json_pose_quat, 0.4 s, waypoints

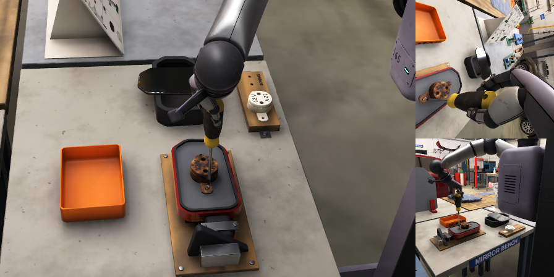R 461 14 240, -29 -5 -95, 22 -98 -2, 26, tips 13 17 104, 19 56 105, 5 56 104, -8 36 46. Base. Camera 665 871 969, -17 -73 -67, -98 18 6
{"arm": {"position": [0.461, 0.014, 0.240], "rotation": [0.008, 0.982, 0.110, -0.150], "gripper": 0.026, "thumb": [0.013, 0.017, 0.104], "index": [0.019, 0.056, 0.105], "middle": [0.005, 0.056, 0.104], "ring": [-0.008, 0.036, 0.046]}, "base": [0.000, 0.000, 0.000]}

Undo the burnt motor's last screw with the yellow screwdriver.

{"arm": {"position": [0.458, 0.013, 0.239], "rotation": [-0.072, 0.892, -0.426, -0.132], "gripper": 0.011, "thumb": [0.016, 0.044, 0.095], "index": [0.018, 0.041, 0.100], "middle": [0.005, 0.044, 0.100]}}
